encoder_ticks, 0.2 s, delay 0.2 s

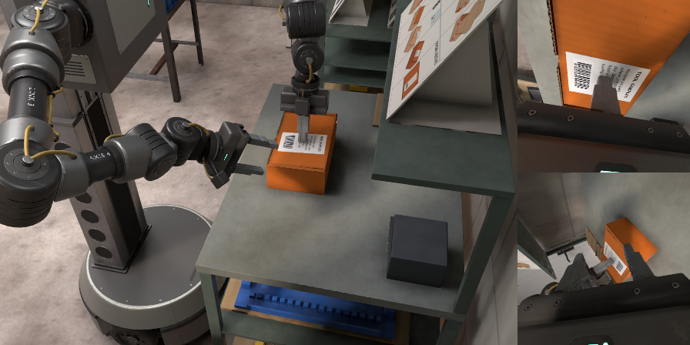R joints 76 69 -106 133 -4 -33 -10, 504 -234 990, 70 51 -50, -40 -30 -86, 61. L joints 89 -1 -102 72 -65 6 75, 553 -51 910, 1 -24 -97, 100 2 0, 0. Torso joints 763. Base. Camera 734 -1055 1725, -21 71 -67, 97 25 -4
2916,2830,844,3564,2004,1677,1937,61,3057,2038,890,2871,1310,2112,2906,0,763,0,0,2048

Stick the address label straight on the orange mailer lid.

2916,2830,844,3563,2004,1679,1938,61,3049,2052,904,2933,1302,2083,2946,0,763,0,0,2048
